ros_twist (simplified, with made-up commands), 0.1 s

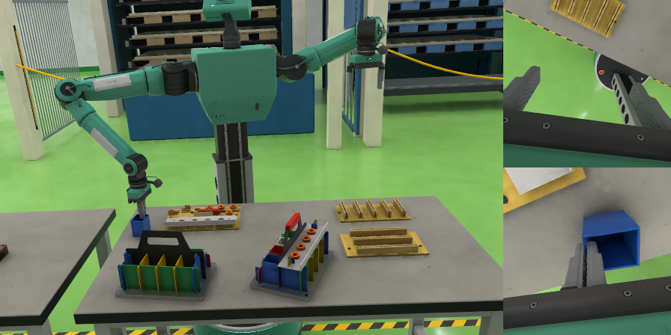R 286 -441 67, 0 0 -100, 90 -43 0, 2. L 377 437 501, 0 0 -100, 0 -100 0, 110. Base. Camera 1919 -369 815, -92 21 -34, 24 97 -5

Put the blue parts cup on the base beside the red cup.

right_twist: {linear: {x: 0.001, y: 0.000, z: 0.110}, angular: {x: 0.00, y: 0.00, z: 0.00}}
right_gripper: {position: 0.000}
left_twist: {linear: {x: 0.004, y: -0.001, z: -0.001}, angular: {x: 0.00, y: 0.00, z: 0.00}}
left_gripper: {position: 0.110}
cmd_vel: {linear: {x: 0.000, y: 0.000}, angular: {z: 0.00}}
